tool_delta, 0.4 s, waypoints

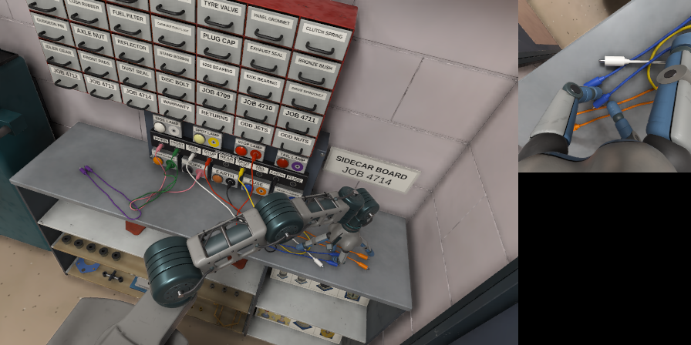R 391 926 589, 0 100 0, 1 0 100, 19, tips 0 -19 158, 124 0 138, 0 19 158, -124 0 138. Base. Camera 1644, 10 70 71, 99 -14 0

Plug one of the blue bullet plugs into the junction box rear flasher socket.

R500500505500500500498t500500500i500500500m500499500r500500500 B500500500
